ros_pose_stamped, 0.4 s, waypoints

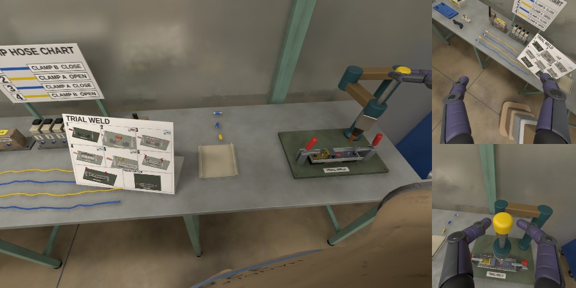R 300 -771 1301, 87 -29 -40, -32 -95 0, 46, tips 0 -31 146, 0 31 147. L 325 443 1422, 68 1 -73, 20 -96 17, 126, tips 0 75 146, 0 -74 147. Base. Head -28 50. Camera 79 -37 1626, 57 -30 -77, -47 -88 0
right_pose: {position: {x: 0.2999, y: -0.7712, z: 1.3006}, orientation: {x: 0.826, y: -0.136, z: 0.540, w: 0.088}}
right_gripper: {position: 0.0457}
right_thumb: {thumb_x: 0.0000, thumb_y: -0.0311, thumb_z: 0.1462}
right_index: {index_x: 0.0000, index_y: 0.0312, index_z: 0.1467}
left_pose: {position: {x: 0.3245, y: 0.4432, z: 1.4215}, orientation: {x: 0.923, y: 0.124, z: 0.362, w: 0.045}}
left_gripper: {position: 0.1261}
left_thumb: {thumb_x: 0.0000, thumb_y: 0.0746, thumb_z: 0.1460}
left_index: {index_x: 0.0000, index_y: -0.0741, index_z: 0.1465}
base: {forward: 0.0000, left: 0.0000, turn_left: 0.000}
head: {pan: -0.489, tilt: 0.871}

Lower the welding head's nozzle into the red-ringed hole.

right_pose: {position: {x: 0.2975, y: -0.7717, z: 1.3009}, orientation: {x: 0.826, y: -0.135, z: 0.540, w: 0.087}}
right_gripper: {position: 0.0321}
right_thumb: {thumb_x: 0.0000, thumb_y: -0.0222, thumb_z: 0.1462}
right_index: {index_x: 0.0000, index_y: 0.0220, index_z: 0.1468}
left_pose: {position: {x: 0.3246, y: 0.4432, z: 1.4215}, orientation: {x: 0.923, y: 0.124, z: 0.363, w: 0.045}}
base: {forward: 0.0000, left: -0.0001, turn_left: 0.000}
head: {pan: -0.487, tilt: 0.871}
